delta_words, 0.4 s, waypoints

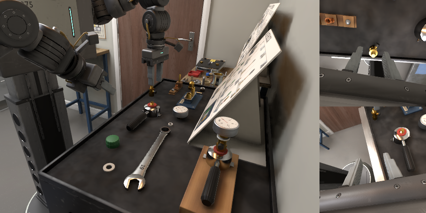R -153 233 553, 35 67 66, 88 0 -47, 46. L -7 269 739, 1 100 0, -53 0 -85, 43. Camera 337, 2 46 89, 100 -4 0

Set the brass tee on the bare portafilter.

R right 1 L left 14 down 42 away 3 cw 2
